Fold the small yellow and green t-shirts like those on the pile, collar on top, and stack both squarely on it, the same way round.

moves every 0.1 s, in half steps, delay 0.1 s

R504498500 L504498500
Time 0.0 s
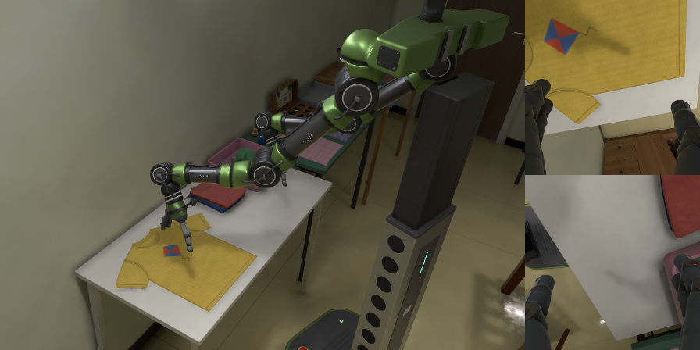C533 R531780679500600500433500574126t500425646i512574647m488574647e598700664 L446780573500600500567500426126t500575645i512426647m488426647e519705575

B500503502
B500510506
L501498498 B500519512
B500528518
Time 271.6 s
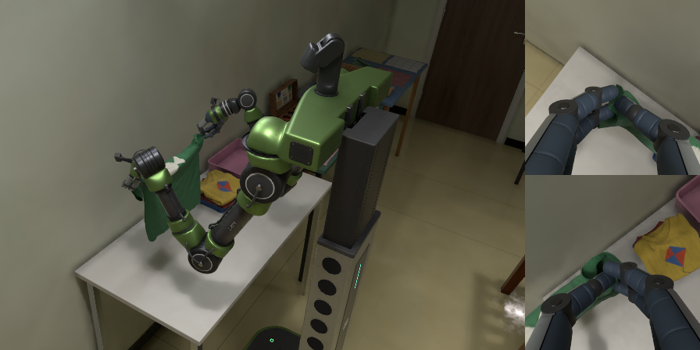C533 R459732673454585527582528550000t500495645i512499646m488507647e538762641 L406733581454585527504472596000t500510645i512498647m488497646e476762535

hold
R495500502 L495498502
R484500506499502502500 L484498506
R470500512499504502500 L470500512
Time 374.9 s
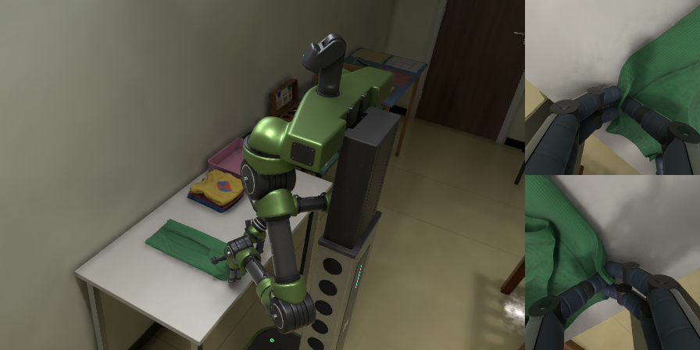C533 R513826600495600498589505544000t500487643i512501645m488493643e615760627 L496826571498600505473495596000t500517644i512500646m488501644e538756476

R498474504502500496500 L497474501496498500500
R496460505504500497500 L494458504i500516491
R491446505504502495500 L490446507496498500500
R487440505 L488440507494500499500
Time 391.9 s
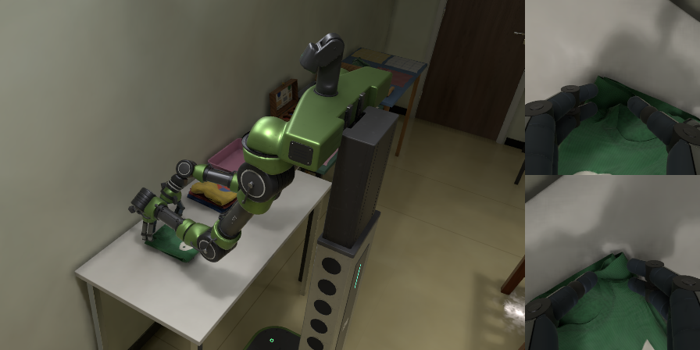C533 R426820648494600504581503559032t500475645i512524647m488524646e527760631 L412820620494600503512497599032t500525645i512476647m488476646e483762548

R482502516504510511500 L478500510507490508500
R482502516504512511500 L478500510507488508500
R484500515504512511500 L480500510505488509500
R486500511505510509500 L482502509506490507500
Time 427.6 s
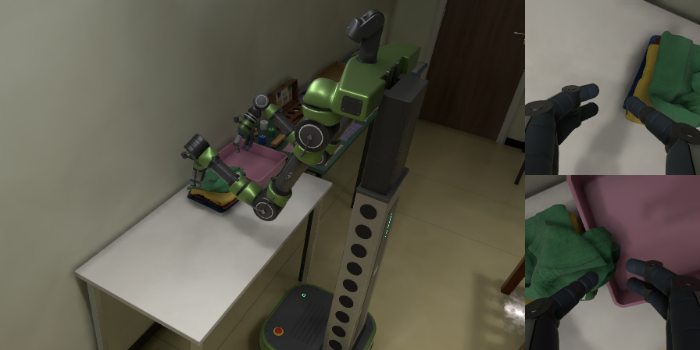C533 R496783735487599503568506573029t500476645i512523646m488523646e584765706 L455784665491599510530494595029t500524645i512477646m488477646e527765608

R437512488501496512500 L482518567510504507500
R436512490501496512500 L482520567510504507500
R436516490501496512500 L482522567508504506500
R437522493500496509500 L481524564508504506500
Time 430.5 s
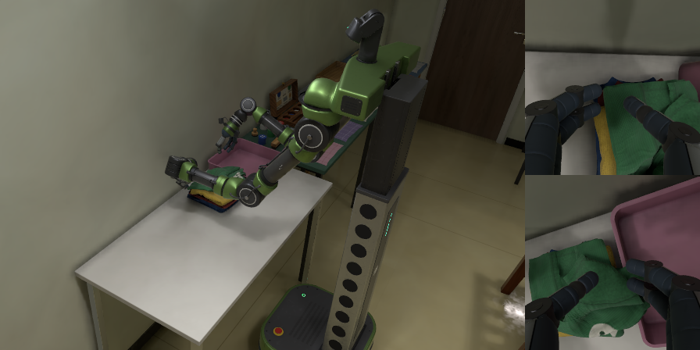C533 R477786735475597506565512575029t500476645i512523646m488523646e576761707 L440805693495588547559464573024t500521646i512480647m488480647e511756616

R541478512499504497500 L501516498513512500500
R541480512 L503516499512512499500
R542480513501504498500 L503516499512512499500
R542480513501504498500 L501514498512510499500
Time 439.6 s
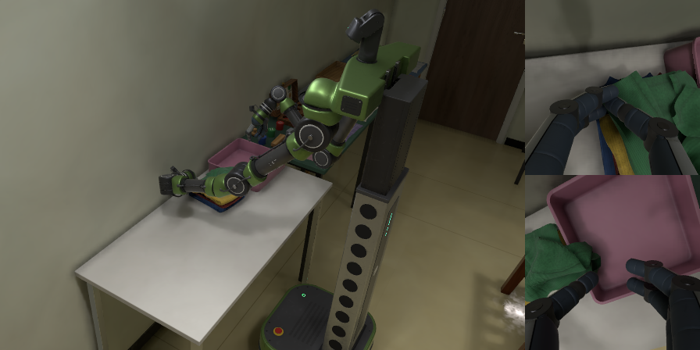C533 R511773745481597511574507567029t500476645i512523646m488523646e591767706 L442814696507576565568449552000t500500644i512498647m488487645e500747619

L505480498t500493497i500510496m500503499
L504482497499500502500t500492496i500510495m500504499
L504484497i500511495
L503486499499500502500t500491495m500505498
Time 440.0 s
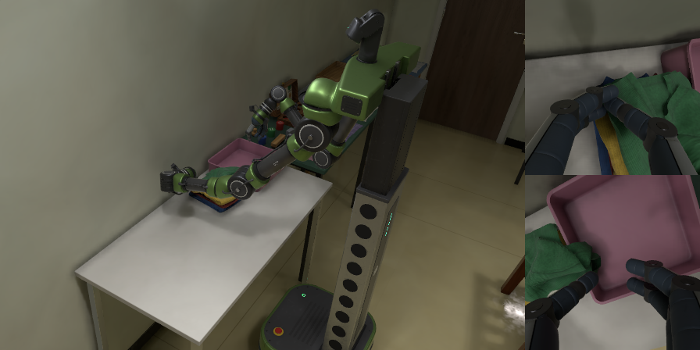C533 R511773745481597511574507567029t500476645i512523646m488523646e591767706 L443811696506577564568450553000t500500644i512498648m488487645e502750618

Lt500490495i500512494m500506498
L503494499t500489494
Li500513493m500507497
Lt500488493i500514493m500508497
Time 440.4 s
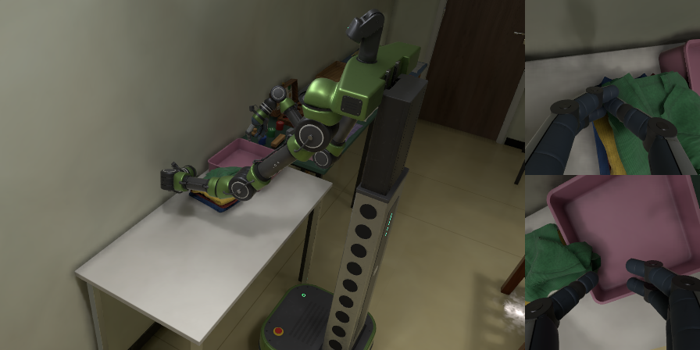C533 R511773745481597511574507567029t500476645i512523646m488523646e591767706 L443809696506577563568451554000t500499644i512498647m488487645e503751617

hold
Lt500487492i500515492m500509496
Lt500486492
L503496499498500499500t500486491i500516491m500510496
L503492499498498499500t500485491
L504488500497498501500i500517491m500511495
L505484498497496501500t500484490m500512495
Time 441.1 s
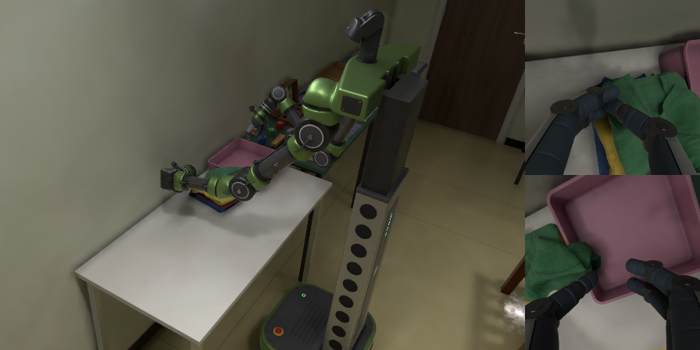C533 R511773745481597511574507567029t500476645i512523646m488523646e591767706 L443809696506578563568451554000t500499643i512499647m488487645e504751617

L507480499495496502500t500483489i500518490
L507476499495496502500m500513495
L507474499495496502500t500482489i500519490
L508472497495496502500
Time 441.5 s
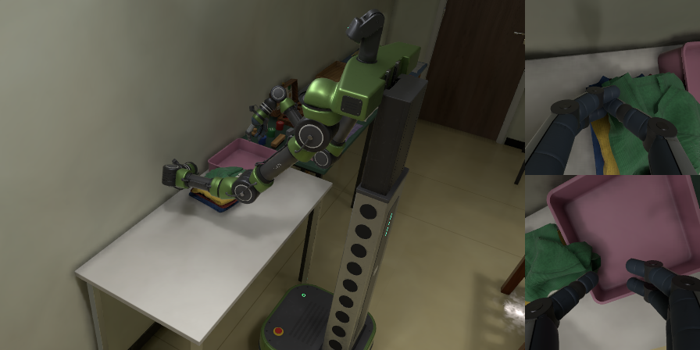C533 R511773745481597511574507567029t500476645i512523646m488523646e591767706 L443806696504579561567453557000t500498643i512499647m488487645e507753616

L507470499495494502500
L510470498493494501500i500518490
L509472500493494501500
L507470499495496502500
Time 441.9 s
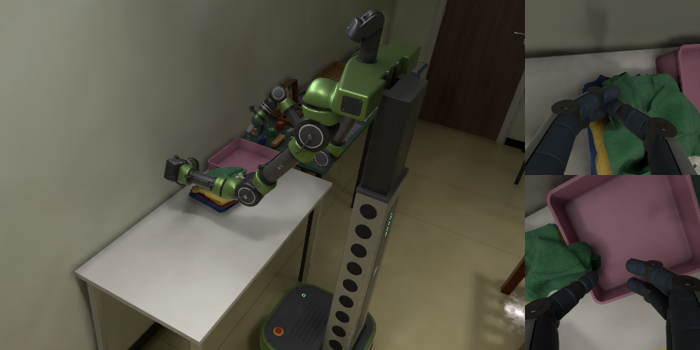C533 R511773745481597511574507567029t500476645i512523646m488523646e591767706 L445801696501582558566456561000t500498643i512500647m488488645e510756616

L507472499495496502500
L508472497495496502500
L507474499495494502500
L505474498495494502500
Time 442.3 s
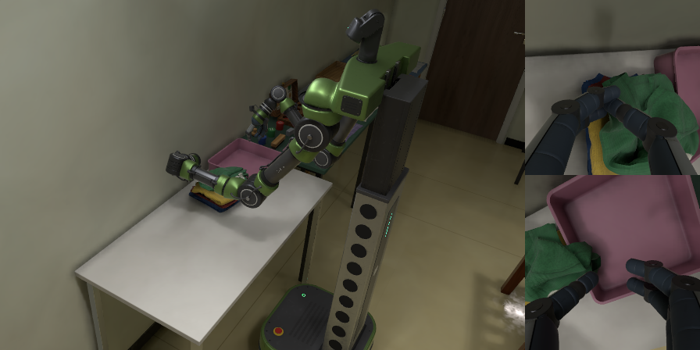C533 R511773745481597511574507567029t500476645i512523646m488523646e591767706 L445797696499583555564459564000t500498643i512500647m488488645e512757615

L505478498496496500500
L505484498496498500500
L504490500
hold
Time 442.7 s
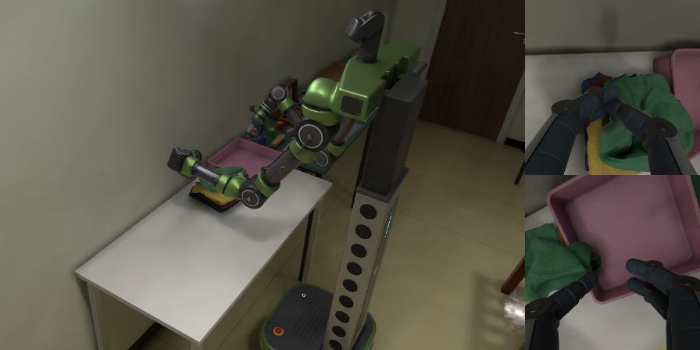C533 R511773745481597511574507567029t500476645i512523646m488523646e591767706 L446794696497585553563461567000t500498643i512500647m488488645e513758615

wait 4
L501498498
hold
hold
L501498498
R500498500 L501496498499498502500
R498498499 L502492496
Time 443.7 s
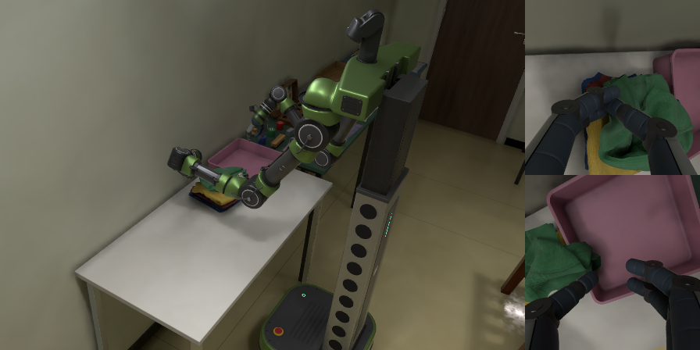C533 R511773745481597511574507567029t500476645i512523646m488523646e591767706 L446793696497585552563461567000t500498643i512500647m488488645e513758615

R493498497499498502500 L503486493497496501500
R489496495498496504500 L506480492496494500500
R485494495498494504500 L506474487495492502500
R481494493498494504500 L506468487495490502500
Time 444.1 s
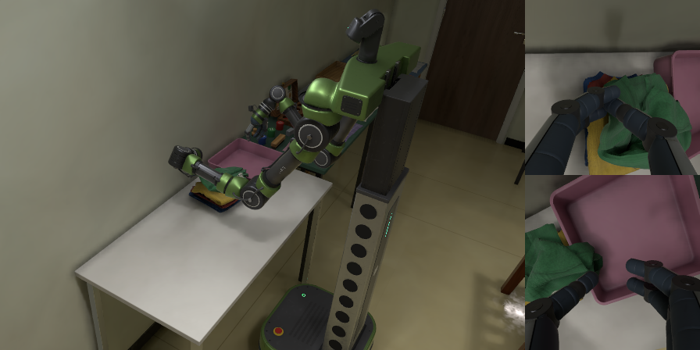C533 R509773745480597511573508568029t500476645i512523646m488523646e591767706 L446791695495586551561463569000t500498643i512500647m488488645e514758615

R478494494497494505500 L507464485495490502500
R477496493497494505500 L507464485493490501500
R477496493497494505500 L508464484492490503500
R475496493497494505500 L506464483494490504500
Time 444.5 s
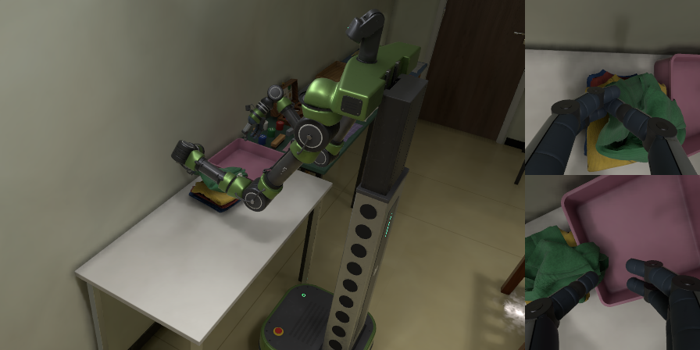C533 R505772744477597508570511570029t500476645i512523646m488523646e589766707 L447786692492588547558466574000t500498643i512500647m488488645e517760614

R477496493497492505500 L506464483494490504500
R477498492497492505500 L504464482495492502500
R477498492497492505500 L504464482495492502500
R476498491497494505500 L505464480496492505500
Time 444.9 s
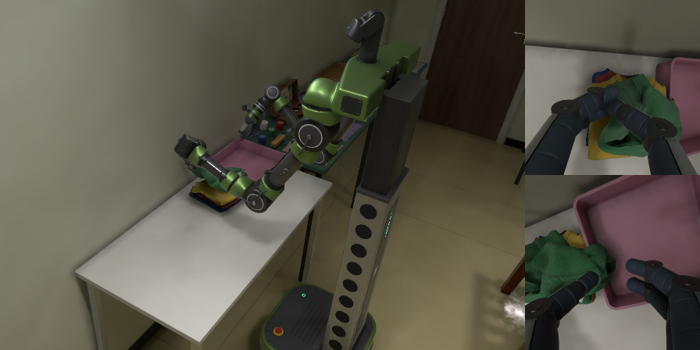C533 R501772743474596506567514573029t500476645i512523646m488523646e587765708 L447780690487589543554470578000t500498643i512500647m488488645e518761613

R475498493497494505500 L505464480496492505500
R475498493497494505500 L505466480496492505500
R475498493497492505500 L502464481496492505500
R476500491497492505500 L502466481496492505500
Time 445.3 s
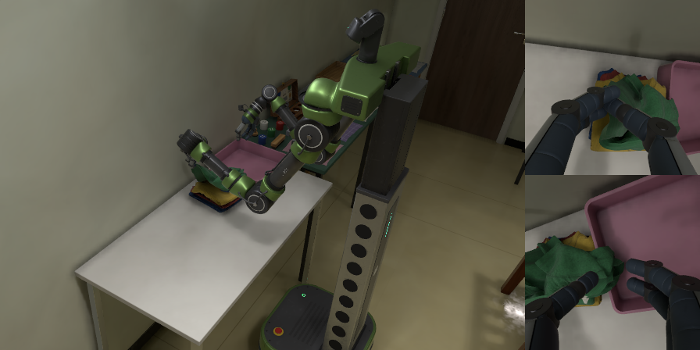C533 R496772742471596503564517575029t500476645i512523646m488523646e585765709 L448774686483590540551473582000t500498643i512500647m488488645e519761613

R477498493497494505500 L502466481496492503500
R478498494497494505500 L502470481496494503500
R483498494497496505500 L501474483496496503500
R487500494498496504500 L501480487496496503500
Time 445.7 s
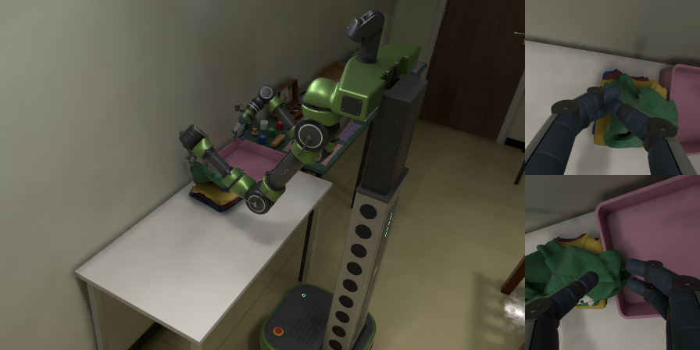C533 R492772741468595501560520577029t500476645i512523646m488523646e583764710 L448769683480590537548476584000t500498643i512500647m488488645e520761612

R493500497 L502486492
R496498498499498502500
hold
R501498498
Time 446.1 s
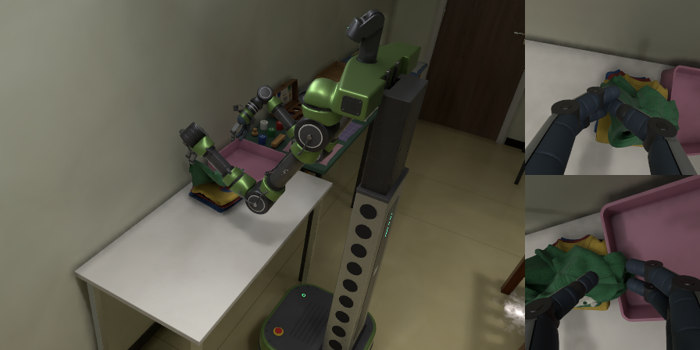C533 R490772740467594500559521578029t500476645i512523646m488523646e582763710 L448767682478591536547477585000t500498643i512500647m488488645e519761612

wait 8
R504496500 L504492500502500501500
R506496501 L509488504
R511492501499500502500 L514480509501498503500
R514490502500500504500 L516474512
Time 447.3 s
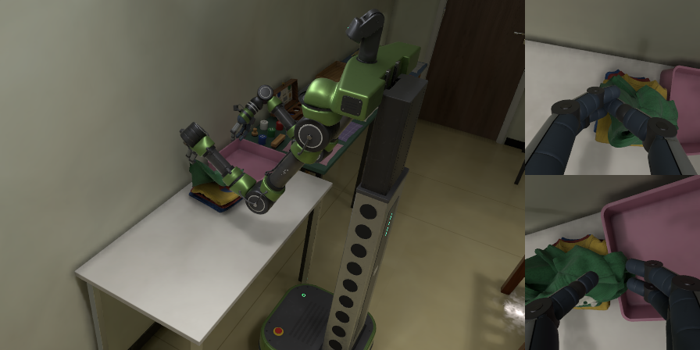C533 R490772740466594499559521578029t500476645i512523646m488523646e582763710 L448766682478591537547477585000t500498643i512500647m488488645e519761612

R517488501 L520468514501496503500
R519488502500500504500 L523464517503496504500
R521486503500500504500 L525460518502496505500
R521484503499500506500 L526460516
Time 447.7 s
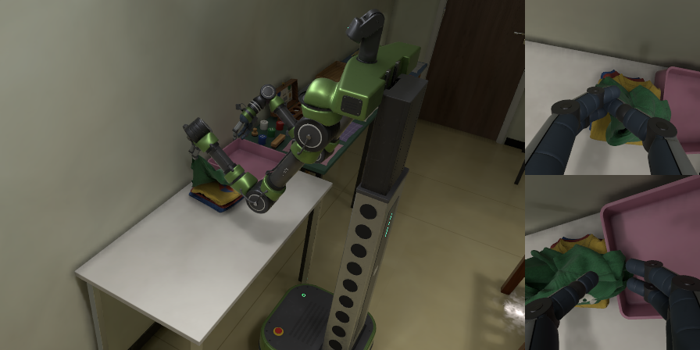C533 R493770741464593499558523578029t500476645i512523646m488523646e584764710 L451762685476590537546477586000t500498643i512500647m488488645e520761614

R521484503 L524458515502498505500
R521486503500498504500 L524456515502498505500
R521486503500498504500 L525456514502498505500
R519486502502500505500 L525456512501498507500
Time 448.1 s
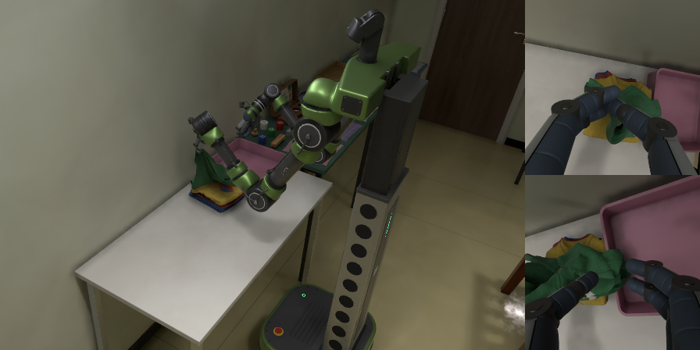C533 R496768742462592499557525578029t500476645i512523646m488523646e586765710 L455755688473589537545478586000t500498643i512500647m488488645e521761616

R519486502 L525458512501500507500
R521486503503500504500 L524456511501500507500
R521486503503500504500 L523456508501498507500
R518486504503500504500 L523456508503498508500
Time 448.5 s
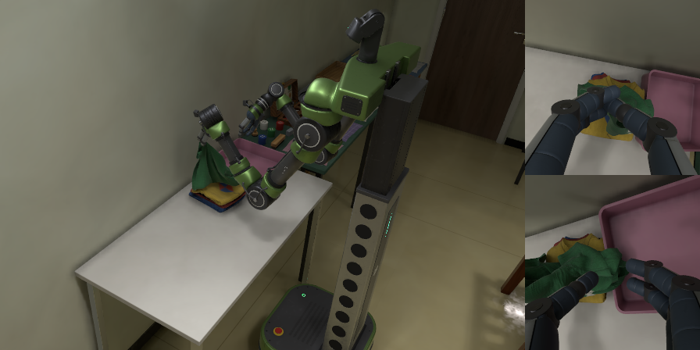C533 R499766742459591500557525578029t500476645i512523646m488523646e588765709 L458748690469588537545479587000t500498643i512500647m488488645e521760618

R518486504503500504500 L523454508503498508500
R519486502502500505500 L523454508503500508500
R519488502502500505500 L522458506504500506500
R515490500503500504500 L518464504502500505500
